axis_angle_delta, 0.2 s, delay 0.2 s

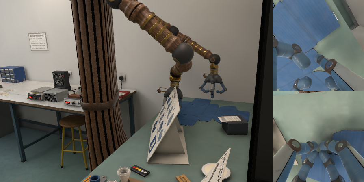R 366 -20 38, -12 -29 -95, 91 34 -22, 12, tips 0 -16 179, 16 0 179, 0 15 179, -16 0 179. L 693 273 62, -4 -8 -100, 27 96 -9, 15, tips 0 0 179, 34 0 132, 0 -35 132, -34 0 132. Base. Camera 308 -1533 629, -11 96 -27, 99 10 -5

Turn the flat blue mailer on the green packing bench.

right position: 0.2 0.0 -2.2; rotation: 0.83 -0.56 0.04 0.4; gripper: 1.2; thumb: 0.0 0.0 -0.1; index: 0.0 0.0 0.0; middle: 0.0 0.0 0.0; ring: 0.0 0.0 0.0
left position: 0.0 0.0 -2.1; rotation: -0.02 -0.11 -0.99 7.2; gripper: 1.5; thumb: 0.0 0.0 0.0; index: 0.0 0.0 0.0; middle: 0.0 0.0 0.0; ring: 0.0 0.0 0.0
base: 0.0 0.0 0.0
